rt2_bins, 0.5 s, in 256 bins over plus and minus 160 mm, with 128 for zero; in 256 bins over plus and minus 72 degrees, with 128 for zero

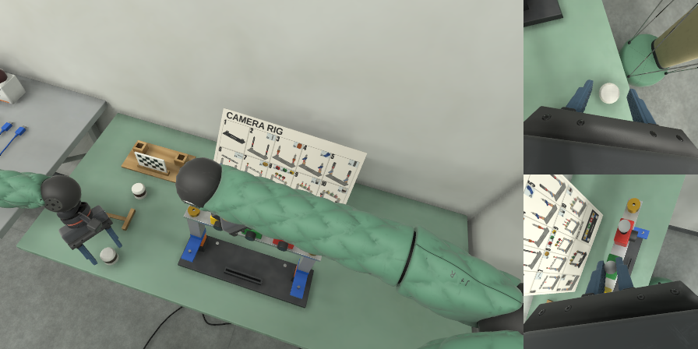R 600 -253 295, 25 -44 -86, -87 -49 -1, 20. L 488 124 63, -24 -41 -88, -86 51 0, 62. Base. Camera 270 -313 978, 55 10 -83, 28 -96 8

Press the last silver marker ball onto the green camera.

0 129 129 128 128 128 128 233 128 129 128 128 128 128 111 128 128 128
